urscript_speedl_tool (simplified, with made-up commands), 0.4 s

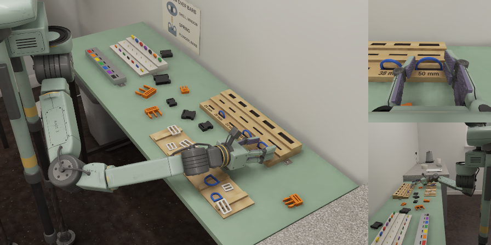R 235 857 1020, 83 22 52, 53 -1 -85, 58. Base. Camera 901, 0 60 80, 100 0 0

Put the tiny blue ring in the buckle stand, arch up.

speedl(in_tool([0.004, 0.000, -0.011, 0.00, 0.00, 0.00]), a=5)
rq_move(114)
set_base([0.000, 0.000, 0.000])
